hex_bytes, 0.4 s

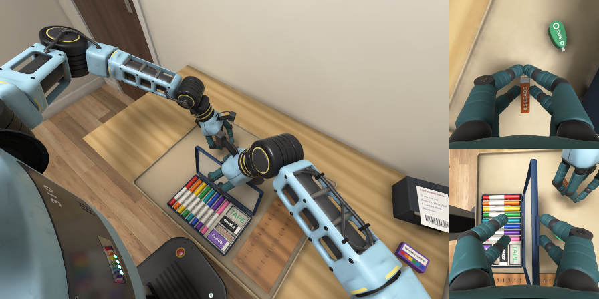R -18 493 261, -43 85 31, 63 3 77, 44, tips 19 -30 131, 19 30 131, -19 30 131, -19 -30 131. L -14 586 422, 42 90 -11, -26 0 -97, 0, tips 19 5 131, 19 -8 131, -19 -12 131, -19 16 131. Base. Camera 1431, -3 83 56, 100 3 0

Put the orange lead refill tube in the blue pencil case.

7F986B80F8187F580E9C68008008008008008008008008008008008004C38A45FA7528BE901FEF800800800800800800800800800800800800800800800
